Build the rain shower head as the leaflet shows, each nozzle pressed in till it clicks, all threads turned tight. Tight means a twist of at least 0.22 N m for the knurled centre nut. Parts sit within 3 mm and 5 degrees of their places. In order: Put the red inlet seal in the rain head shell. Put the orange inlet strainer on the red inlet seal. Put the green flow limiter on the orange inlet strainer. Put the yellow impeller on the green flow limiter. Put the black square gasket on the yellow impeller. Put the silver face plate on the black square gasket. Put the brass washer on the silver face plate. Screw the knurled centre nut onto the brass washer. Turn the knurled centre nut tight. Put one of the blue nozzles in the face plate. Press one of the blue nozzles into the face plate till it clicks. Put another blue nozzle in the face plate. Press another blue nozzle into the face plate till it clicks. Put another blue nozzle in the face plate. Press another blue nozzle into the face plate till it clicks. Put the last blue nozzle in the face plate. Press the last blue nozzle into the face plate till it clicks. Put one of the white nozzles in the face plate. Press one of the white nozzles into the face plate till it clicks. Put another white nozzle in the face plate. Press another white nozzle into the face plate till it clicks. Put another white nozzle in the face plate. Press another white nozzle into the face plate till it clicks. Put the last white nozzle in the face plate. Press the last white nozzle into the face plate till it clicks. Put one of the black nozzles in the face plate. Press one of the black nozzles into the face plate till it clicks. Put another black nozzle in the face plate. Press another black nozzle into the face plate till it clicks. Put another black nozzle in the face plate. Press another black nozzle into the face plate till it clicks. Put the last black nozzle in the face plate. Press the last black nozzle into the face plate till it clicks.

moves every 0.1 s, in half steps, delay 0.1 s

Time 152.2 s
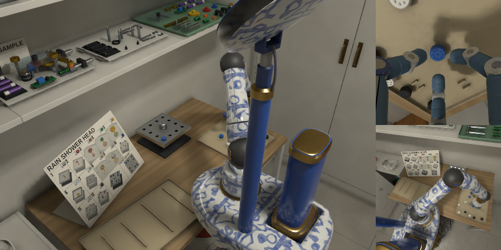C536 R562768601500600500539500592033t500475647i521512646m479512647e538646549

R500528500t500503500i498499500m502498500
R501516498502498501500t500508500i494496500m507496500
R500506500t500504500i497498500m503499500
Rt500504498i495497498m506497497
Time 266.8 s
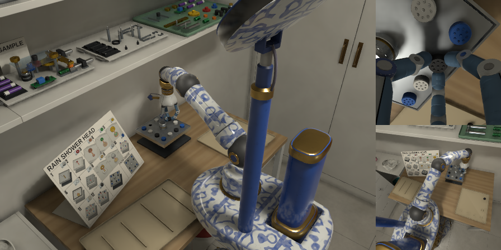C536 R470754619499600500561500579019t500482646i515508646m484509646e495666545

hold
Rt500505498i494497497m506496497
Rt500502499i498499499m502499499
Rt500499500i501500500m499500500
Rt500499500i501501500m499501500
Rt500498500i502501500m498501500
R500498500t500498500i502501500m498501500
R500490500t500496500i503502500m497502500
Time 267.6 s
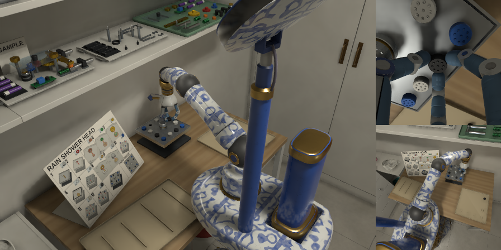C536 R470754619499600500561500579024t500480646i517509646m483510647e495666545

R500480500t500497500i503502500
R501476498m498501500
R500480500t500503500i498499500m503498500
R500488500t500505500i496498500m504497500
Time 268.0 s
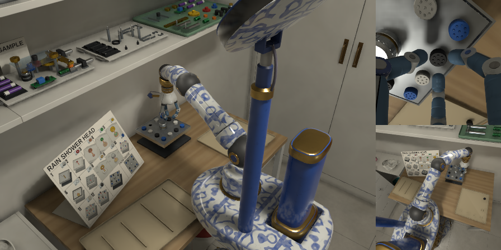C536 R470750619499600500561500579030t500477646i520511646m480512647e495665545

Rm504497500
Rt500505500i496498500m504497500
Rt500504500i496498500m505498500
Rt500505500i496498500m505498500
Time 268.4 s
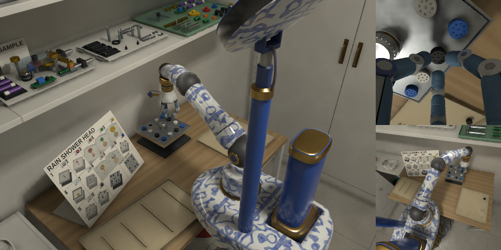C536 R470749619499600500561500579019t500483646i515509646m485508647e496664545

R499500502t500505500i496498500m505498500
Rt500505500i496498500m505497500
R500500500t500505500i496497500m505497500
Rt500505500i496497500m505497500
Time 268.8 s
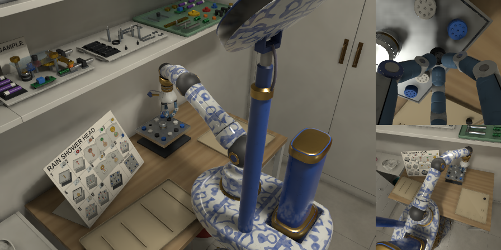C536 R470749619499600500561500579007t500489646i511506647m491506647e496665545

Rt500505500i496497500m505497500
R500502500t500505500i495498500
R500510500t500501499i498499499m503498498
R500518500t500505498i494497497m507495496
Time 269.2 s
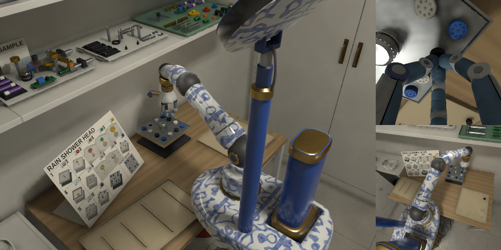C536 R470750619499600500561500579000t500493648i508504648m494504648e495665545

R501524498
R501526498t500506498i494497497m507496497
R500528500
hold
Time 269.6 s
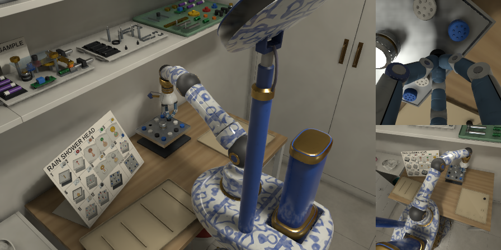C536 R470751619499600501561500579000t500493647i507504647m495504647e495665545

hold
R500510500
R500496500m506496497
R504484501t500499498i499500498m501499498
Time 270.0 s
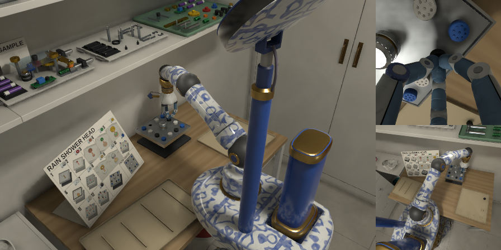C536 R470751619499600500561500579000t500493647i507504647m495504647e495665545

R516476502t500490499i507504499m492504499
R542472507t500484499i513508499m485508499
R567474514501498498500t500485500i513507500
R588476517
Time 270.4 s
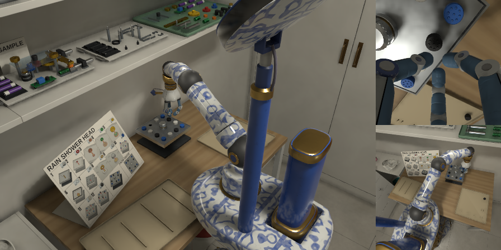C536 R477747620499600500561500579019t500481646i515509646m486509646e498662545

R597480519500496500500i504502501e535476507
R602490521m498501500
R602504521498496499500
R602514521
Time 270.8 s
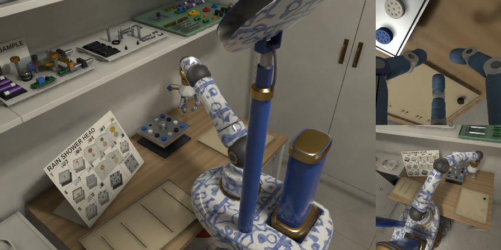C536 R498744624499600500559500581033t500475646i521512647m479512646e505657546

R602522518500498500500
R598526518
R596530519501498498500
R598534520501496498500
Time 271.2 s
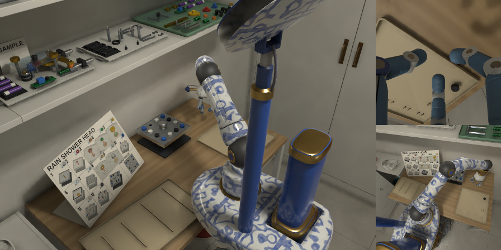C536 R520749628499600500558500582033t500475646i521512647m479512646e515657551

R598534520
R598532518500498500500
R595532518501496498500
R589530519
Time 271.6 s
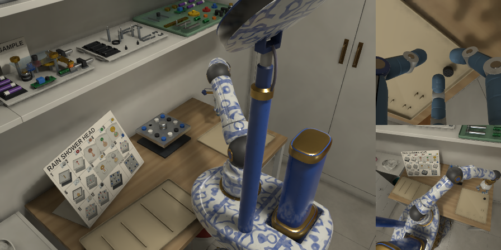C536 R541756632500600500556500583033t500475646i521512647m479512646e526662558

R579526516
R557518511500498500500
R534512506
R516506502
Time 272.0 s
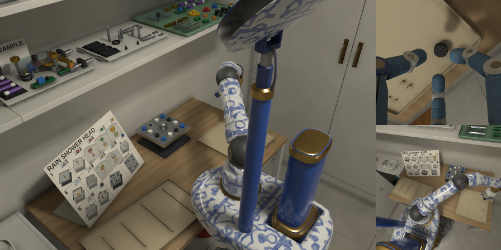C536 R556761636500600500554500584033t500475646i521512647m479512646e535668562

hold
hold
hold
R499510502
R498522503
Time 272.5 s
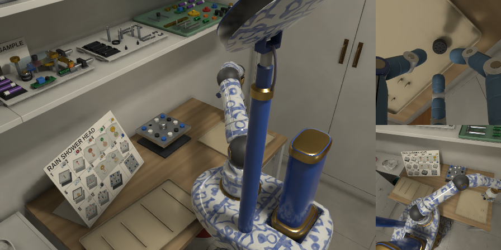C536 R558762636500600500554500584033t500475646i521512647m479512646e537669563

R498536503
R498544503
R499540502
R500528500t500502500i497499500m502499500
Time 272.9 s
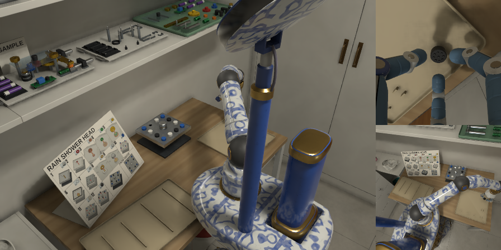C536 R557769636500600500554500584033t500475646i521512647m479512646e537673565

R500514500t500508500i492496500m507496500
R500506500t500510500i495497500m509495500
Rt500504500i495497500m504497500
R500502500i498499499m501499499
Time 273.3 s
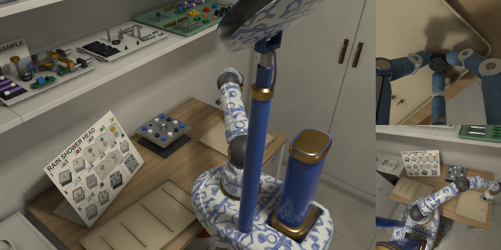C536 R557773636500600500554500584021t500482647i516509647m484510647e537676565

Rt500503498i493496497m505496497
Rt500507497i491495495m509495495
R500502500
Rt500504498i495497497m505497497
hold
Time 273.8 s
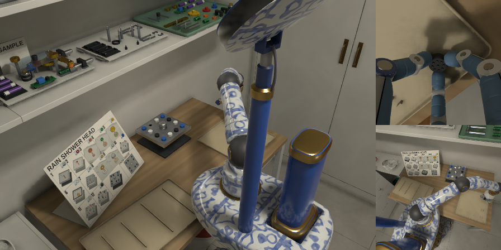C536 R557773636500600500554500584019t500482646i515509646m484509646e537676565

Rt500505498i494496497m506496497
R500498500t500504499i495497498m505497498
R500488500
R494474498
R471460492501496498500t500504498
R443452486501492498500
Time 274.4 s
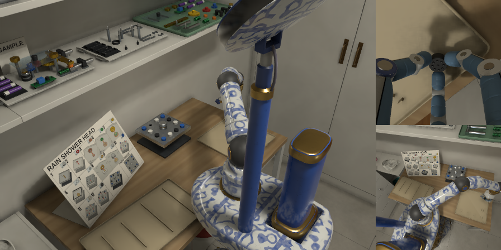C536 R557771636500600500554500584020t500482646i515509646m484509646e537674565

R418456479500490500500
R403462475499490502500
R398466474499490502500
R397464473498488499500e442470467
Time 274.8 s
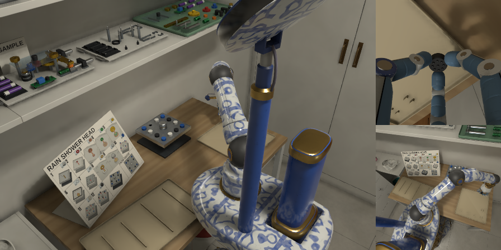C536 R540762632500600501548499587020t500482646i515509646m484509646e527664559

R398466474498488499500e443476469
R397466473500488500500e448478470
R401466474500488500500
R400466473499490502500
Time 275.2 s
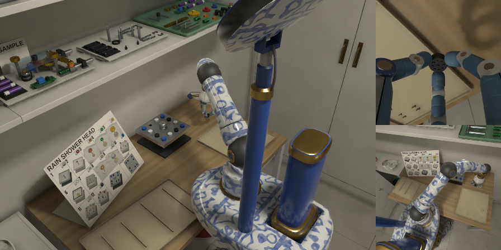C536 R518754627501600501540499591020t500482646i515509646m484509646e515657552

R397466476499490502500
R397466476500488500500
R398466474500488500500
R400468473499488502500
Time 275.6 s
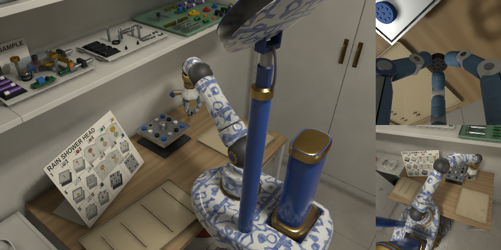C536 R495747621500600501532499595020t500482646i515509646m484509646e506655545

R398472474499488502500
R397478473500488500500
R394488473500488500500
R394500473499488502500
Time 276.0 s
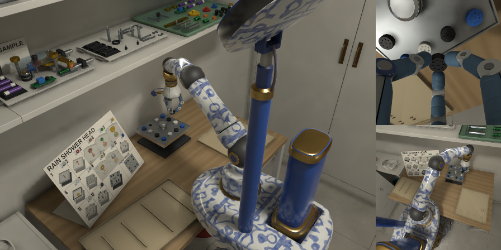C536 R473740615500600501524499597020t500482646i515509646m484509646e498656541

R401512474499490502500
R415520479500490500500
R438520485500492500500
R463516492
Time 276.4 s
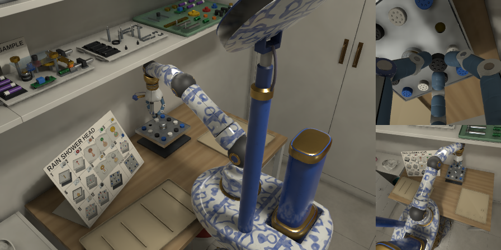C536 R452742610501600501516499599020t500482646i515509646m484509646e490665540

R485506496500498503500
hold
R500500500
R500500500
